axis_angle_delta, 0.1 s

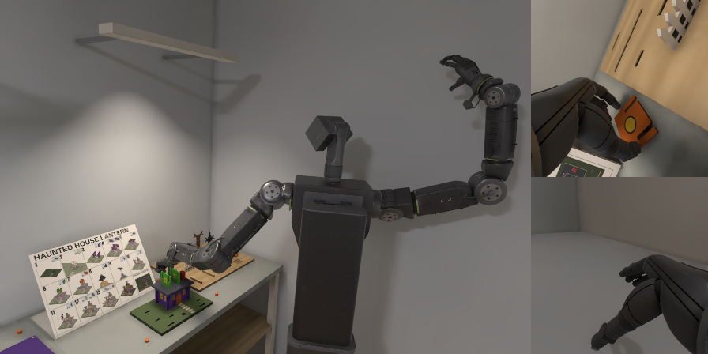R 127 -360 960, 96 28 -6, -8 45 89, 81, tips 13 -10 103, 18 89 104, 3 90 105, -11 90 102, -24 88 86. L 194 699 19, -18 19 -97, -73 -69 0, 35, tips 13 -7 104, 13 -73 104, 5 -37 62, -8 -34 55, -18 -33 49. Base. Camera -1123 108 818, 97 11 -21, 12 -99 6

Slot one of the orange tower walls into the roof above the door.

right rotation: 0.23 0.97 0.04 0.1; index: 0.0 0.0 0.0; middle: 0.0 0.0 0.0; ring: 0.0 0.0 0.0; little: 0.0 0.0 0.0
left position: 0.0 0.0 0.0; gripper: 5.1; thumb: 0.0 1.1 0.1; index: 0.0 -1.1 0.1; middle: 0.0 0.0 0.0; ring: 0.0 0.0 0.1; little: 0.0 0.0 0.1
base: 0.0 0.0 0.0
